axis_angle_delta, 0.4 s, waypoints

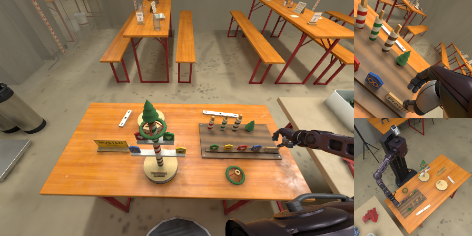R 364 -562 102, 0 0 -100, 97 -24 0, 21, tips 12 22 105, 20 56 106, 5 57 105, -8 34 55, -18 32 50. Base. Head -13 50. Camera 125 -22 701, 63 -15 -76, -23 -97 0

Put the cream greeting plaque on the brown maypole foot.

position: -0.1 -0.4 -5.6; rotation: 0.22 0.03 -0.98 0.6; gripper: 2.2; thumb: 0.0 0.0 0.0; index: 0.0 0.0 0.0; middle: 0.0 0.0 0.1; ring: 0.0 0.0 0.0; little: 0.0 0.0 0.0
